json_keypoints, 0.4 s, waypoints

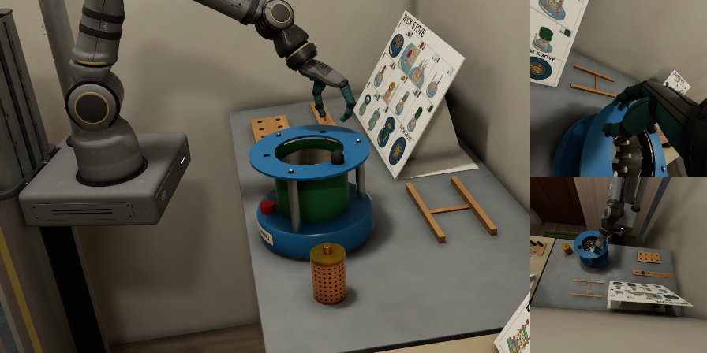R 523 52 213, 0 0 -100, 93 -38 0, 35, tips 12 16 104, 20 63 106, 5 64 105. Base. Camera 616 -1187 734, -17 87 -46, 98 14 -10
{"arm": {"points": [522.4, 51.3, 332.9, 497.5, 62.0, 212.9, 548.2, 41.4, 213.0], "thumb": [12.2, 16.2, 104.4], "index": [20.4, 63.5, 105.6], "middle": [5.0, 63.6, 105.2]}, "base": [0.0, 0.0, 0.000]}

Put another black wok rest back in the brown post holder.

{"arm": {"points": [534.5, -96.9, 362.3, 512.4, -81.4, 242.3, 557.7, -112.5, 242.4], "thumb": [12.3, 16.0, 104.4], "index": [20.4, 63.5, 105.5]}, "base": [-0.2, 0.1, 0.000]}
